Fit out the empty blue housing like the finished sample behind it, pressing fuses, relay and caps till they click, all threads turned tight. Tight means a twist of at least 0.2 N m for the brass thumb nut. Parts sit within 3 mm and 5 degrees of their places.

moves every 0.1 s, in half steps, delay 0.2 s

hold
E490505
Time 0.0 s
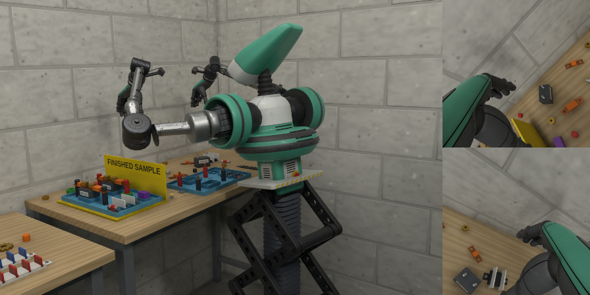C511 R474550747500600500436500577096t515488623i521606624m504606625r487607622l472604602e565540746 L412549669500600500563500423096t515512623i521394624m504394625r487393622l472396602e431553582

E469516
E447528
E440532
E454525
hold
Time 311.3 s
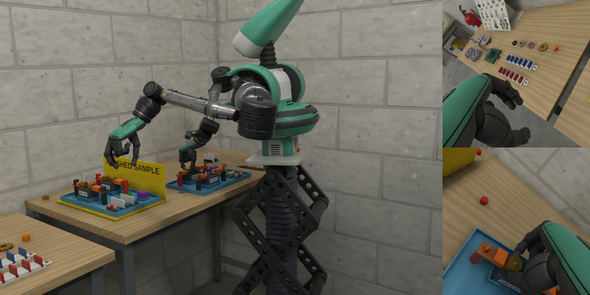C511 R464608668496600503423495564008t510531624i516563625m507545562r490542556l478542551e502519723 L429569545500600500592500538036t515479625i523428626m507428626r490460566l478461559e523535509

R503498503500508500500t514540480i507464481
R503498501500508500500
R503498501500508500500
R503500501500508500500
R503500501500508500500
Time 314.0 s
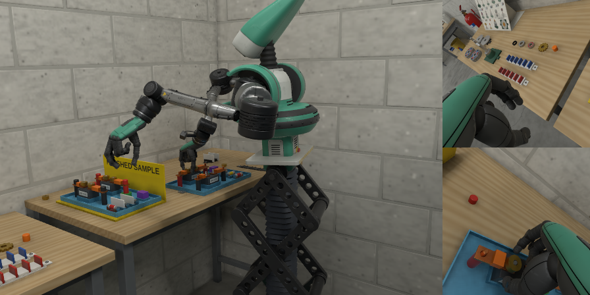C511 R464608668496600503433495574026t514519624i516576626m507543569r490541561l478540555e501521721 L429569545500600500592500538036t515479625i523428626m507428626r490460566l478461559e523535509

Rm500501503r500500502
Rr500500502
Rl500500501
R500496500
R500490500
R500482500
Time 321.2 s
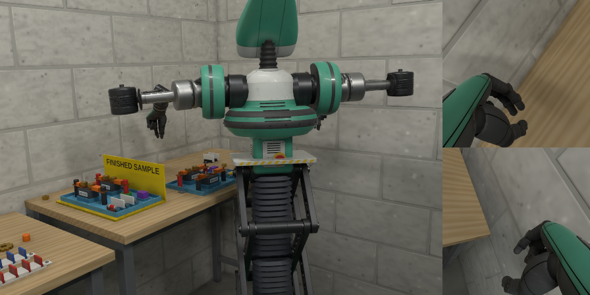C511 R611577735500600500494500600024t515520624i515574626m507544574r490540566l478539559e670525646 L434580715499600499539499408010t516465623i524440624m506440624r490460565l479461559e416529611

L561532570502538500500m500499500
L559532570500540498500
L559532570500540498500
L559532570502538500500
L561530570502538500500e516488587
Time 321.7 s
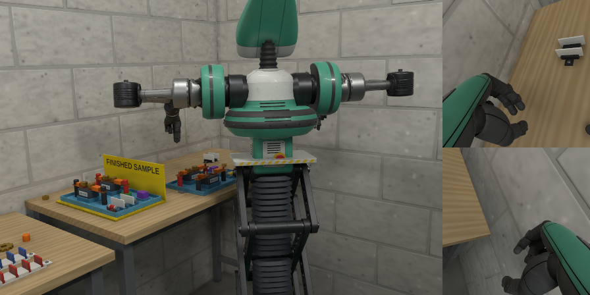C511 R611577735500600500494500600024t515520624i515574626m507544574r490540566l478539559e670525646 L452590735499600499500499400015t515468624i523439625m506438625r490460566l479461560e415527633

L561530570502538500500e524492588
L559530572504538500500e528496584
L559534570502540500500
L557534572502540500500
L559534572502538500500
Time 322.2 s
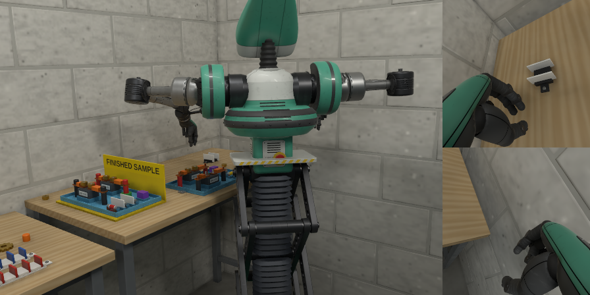C511 R611577735500600500494500600024t515520624i515574626m507544574r490540566l478539559e670525646 L468598753499600499465499406015t515468624i523439625m506438625r490460566l479461560e422525656

L556536566502536500500
L548534559502532500500
L537528547502524500500
L526520532502516500500
L513510515502508500500
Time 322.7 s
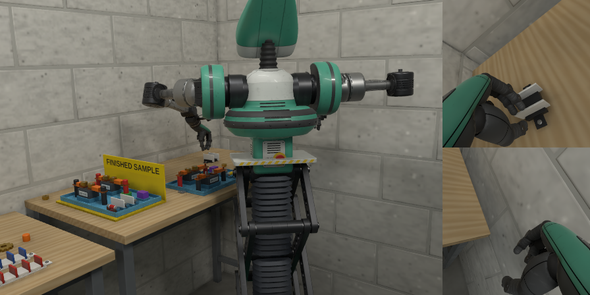C511 R611577735500600500494500600024t515520624i515574626m507544574r490540566l478539559e670525646 L480606768499600500442499419015t515468624i523439625m506438625r490460566l479461560e435532675

hold
hold
hold
L500506498
L502514498500502498500
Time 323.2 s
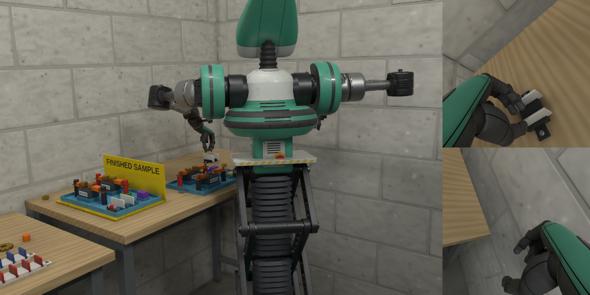C511 R611577735500600500494500600024t515520624i515574626m507544574r490540566l478539559e670525646 L482608769499600501439500421015t515468624i523439625m506438625r490460566l479461560e438534676

L504520496
L504518498
L502518498
L500516500
L498516500
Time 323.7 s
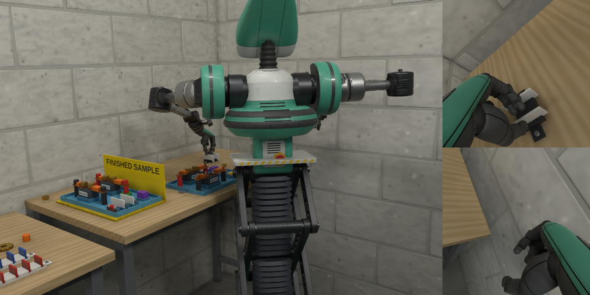C511 R611577735500600500494500600024t515520624i515574626m507544574r490540566l478539559e670525646 L483613769500600501438500422015t515468624i523439625m506438625r490460566l479461560e438537677

L498514500
L500510500
hold
hold
L500498498
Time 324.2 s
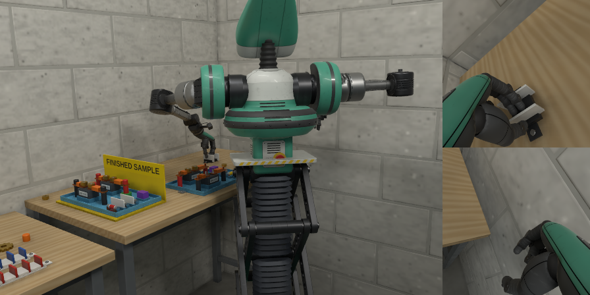C511 R611577735500600500494500600024t515520624i515574626m507544574r490540566l478539559e670525646 L483615769500600501438500422015t515468624i523439625m506438625r490460566l479461560e439538677

hold
hold
Lt500497500i500503500m500503500
Lt500495500i500505500m500505500
Lt500495500i500505500m500505500
Lt500495500i500506500m500505500
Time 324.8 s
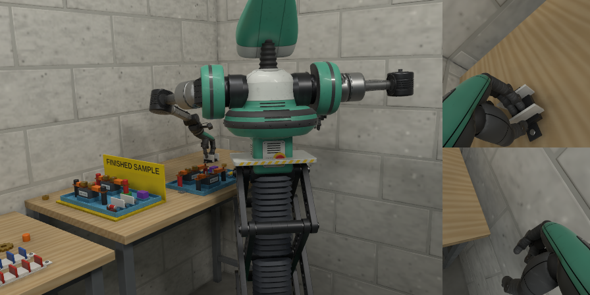C511 R611577735500600500494500600024t515520624i515574626m507544574r490540566l478539559e670525646 L483615769500600501438500422012t515467624i524440626m506440625r490460566l479461560e439538677

Lt500495500i500506500m500505500
Lt500495500i500506500m500505500
Lt500497499i500502499m500501499
Lt501491497i499504498m500503498r500500498l500500498
Lt501486494i498506496m499505496r500500497
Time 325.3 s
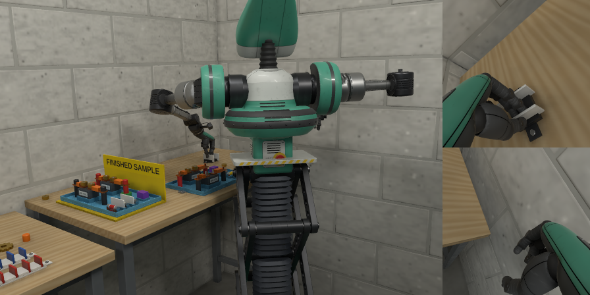C511 R611577735500600500494500600024t515520624i515574626m507544574r490540566l478539559e670525646 L483615769500600501438500422001t515462625i524446627m506446626r490460566l479461560e439538677

Lt502484494r500500497l501500497
Lt502483494i498509496m499507497r500500497l501499497
Lt502485495r500500497
Lr500500497l501500498
Lr500500497l500500498
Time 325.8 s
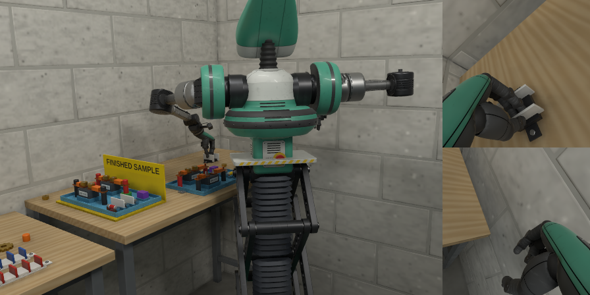C511 R611577735500600500494500600024t515520624i515574626m507544574r490540566l478539559e670525646 L483615769500600501438500422000t515460624i524446626m506446625r490460562l479460556e439538677

hold
Lr500499497l500500498
L500496498
L502480494500496500500t502484494l500499498e492480497
L503464488500492500500e485466491
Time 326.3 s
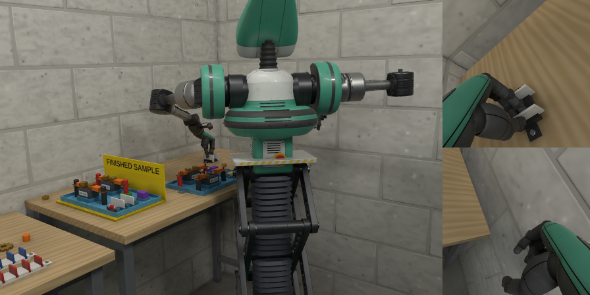C511 R611577735500600500494500600024t515520624i515574626m507544574r490540566l478539559e670525646 L483615769500600501438500422000t515461624i524447626m506447625r490459558l479460553e439538677

L508460472500482500500i497510496r499499499
L515466455500472500500
L518476443498466500500
L520484439498464498500m500507497r500499499l500499499
L520490439498462498500
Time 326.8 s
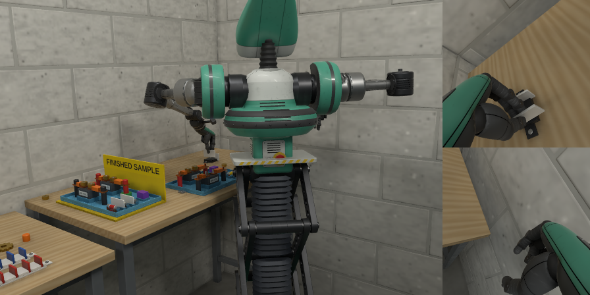C511 R611577735500600500494500600024t515520624i515574626m507544574r490540566l478539559e670524646 L485607760499600501454500411000t515461624i524447626m506446625r490458557l478459551e432528672

L518490441500460500500
L518488443500460500500
L518490441498462500500
L520492441498462500500
L518492441500460500500e498500498
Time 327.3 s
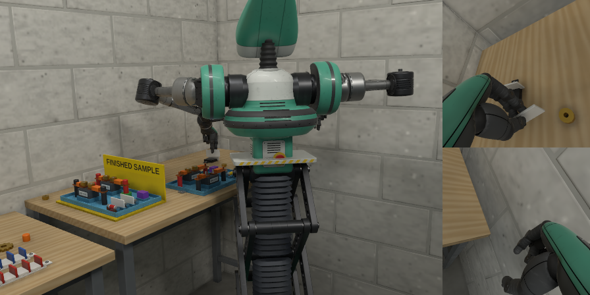C511 R611577735500600500494500600024t515520624i515574626m507544574r490540566l478539559e670524646 L490604744499600501487501401000t515461624i524447626m507446625r490458556l478458551e427528665

L518494441500460500500
L518494441498462500500
L520494441498462500500
L520494441498462500500
L520496441498462500500
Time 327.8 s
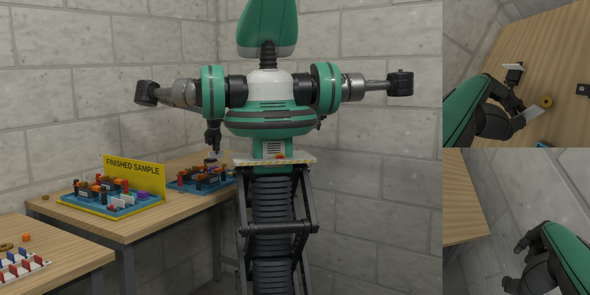C511 R611577735500600500494500600024t515520624i515574626m507544574r490540566l478539559e670525646 L495602729499600501523501403000t515461624i524447626m507446625r490458556l478458551e427529665

L518498441498462502500e520508527
L518500439498462502500e526508532
L520504439498462500500e532514534
L520512439498462500500e534522534
L518518441498462502500
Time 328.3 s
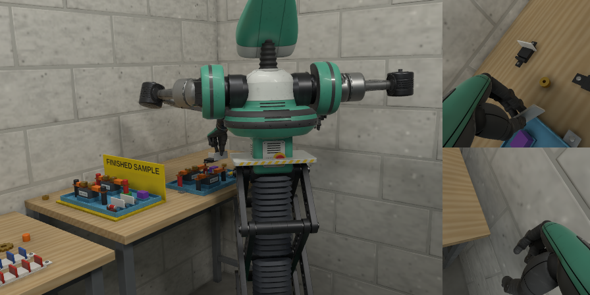C511 R611577735500600500494500600024t515520624i515574626m507544574r490540566l478539559e670525646 L499601715499600502552502414000t515461624i524447626m507446625r490458556l478458551e433532672

L518522445498464502500
L515522451498468500500
L511520461498476500500
L508516472500484500500
L505510486500492500500
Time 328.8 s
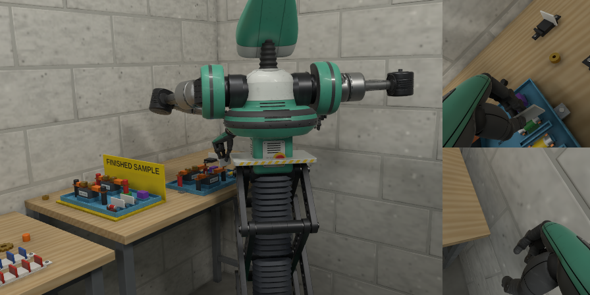C511 R611577735500600500494500600024t515520624i515574626m507544574r490540566l478539559e670525646 L503606701499600501576502435000t515461624i524447626m507446625r490458556l478458551e441540678

hold
hold
L500500500498500500500
hold
hold
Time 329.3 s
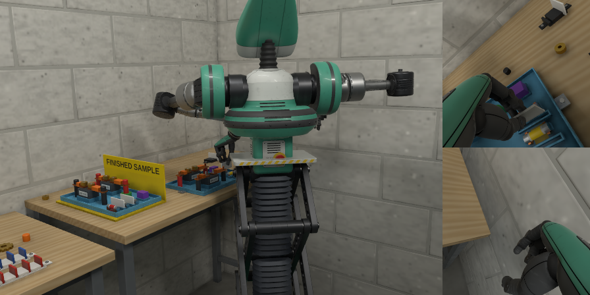C511 R611577735500600500494500600024t515520624i515574626m507544574r490540566l478539559e670525646 L504608698499600501579502439000t515461624i524447626m507446625r490458556l478458551e442542679

hold
L500502500500498502500
L500506500498498504500
L500508500498498504500
L500508502498498504500
L500508502498498504500
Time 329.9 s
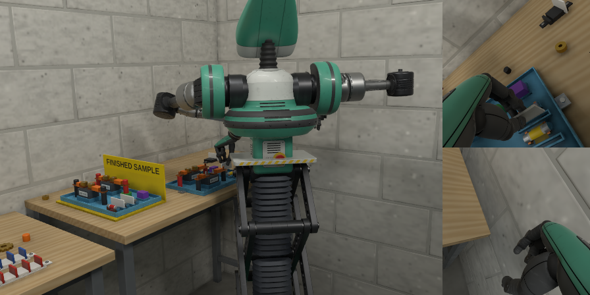C511 R611577735500600500494500600024t515520624i515574626m507544574r490540566l478539559e670525646 L504609698497600499580502440000t515461624i524447626m507446625r490458556l478458551e443543680

L500508500498498504500t503484494i497510496m499506497r500499500
L500508500
L500508500
L500508500
L500506498
